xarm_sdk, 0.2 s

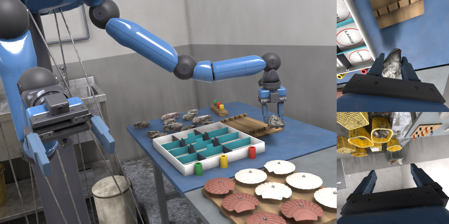R 459 -452 326, 77 -47 -43, 52 85 0, 94. L 647 406 104, 0 1 -100, 94 35 0, 46. Base. Camera 800 -798 501, -43 86 -26, 90 41 -13
right.set_servo_cartesian([459.0, -451.9, 326.4, 179.9, 64.7, 148.2])
right.set_gripper_position(850)
left.set_servo_cartesian([647.4, 406.2, 104.2, 179.8, -0.3, 110.7])
left.set_gripper_position(420)
base.move(0.0, 0.0, 0.0)

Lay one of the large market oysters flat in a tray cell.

right.set_servo_cartesian([458.8, -452.1, 326.6, 179.7, 64.8, 148.1])
left.set_servo_cartesian([628.0, 385.2, 98.9, 179.9, 0.0, 132.3])
left.set_gripper_position(390)
base.move(0.1, 0.0, 0.0)
